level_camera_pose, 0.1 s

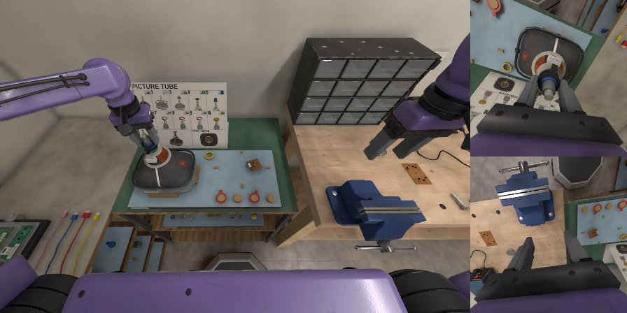R 344 305 233, 0 100 0, -100 0 -5, 60. L -285 414 362, 0 100 0, -99 0 -17, 43. Base. Camera 1402, 0 81 58, 100 0 0
R586576308500600500400500495060 L429603341500600500401500483043 B500500500

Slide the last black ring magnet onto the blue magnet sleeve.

L429605340500600500402500482033
